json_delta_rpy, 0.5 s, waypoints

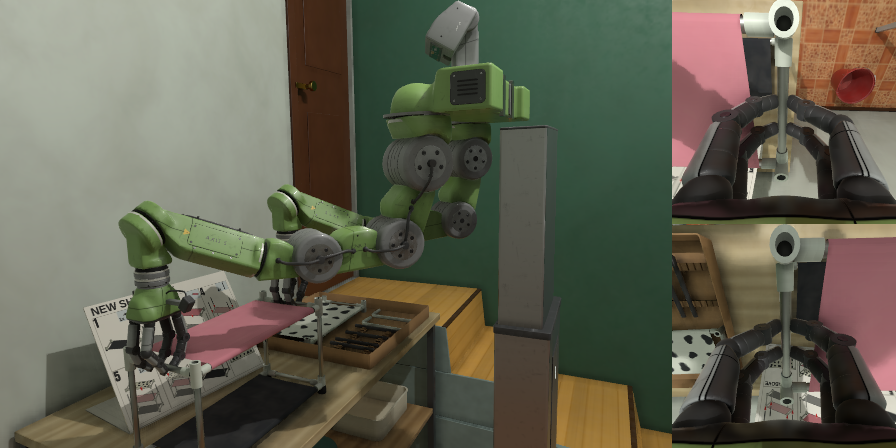R 438 161 1009, 0 0 -100, 0 100 0, 5, tips 18 -8 146, 18 13 146, -18 13 146, -18 -8 145. L 442 585 1008, 0 -1 -100, 1 100 -1, 5, tips 19 9 145, 18 -12 145, -18 -12 146, -18 9 145. Base. Camera -255 1183 1373, 47 -87 -14, -88 -47 -3

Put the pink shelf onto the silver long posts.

{"right": {"position": {"x": 0.4, "y": -1.6, "z": -11.1}, "rotation": {"roll": -0.2, "pitch": 0.0, "yaw": -0.2}, "grip": 0.00, "thumb": {"thumb_x": -0.1, "thumb_y": 33.2, "thumb_z": -23.2}, "index": {"index_x": 0.0, "index_y": -48.0, "index_z": -39.0}, "middle": {"middle_x": 0.0, "middle_y": -46.9, "middle_z": -37.0}, "ring": {"ring_x": 0.0, "ring_y": 40.1, "ring_z": -28.7}}, "left": {"position": {"x": 0.3, "y": -0.1, "z": -9.5}, "rotation": {"roll": 0.4, "pitch": -0.1, "yaw": 0.0}, "grip": 0.00, "thumb": {"thumb_x": 0.0, "thumb_y": -30.3, "thumb_z": -19.8}, "index": {"index_x": -0.5, "index_y": 45.7, "index_z": -36.6}, "middle": {"middle_x": -0.5, "middle_y": 45.9, "middle_z": -37.5}, "ring": {"ring_x": -0.5, "ring_y": -42.2, "ring_z": -32.8}}, "base": {"forward": 0.1, "left": 0.0, "turn_left": 0.0}}
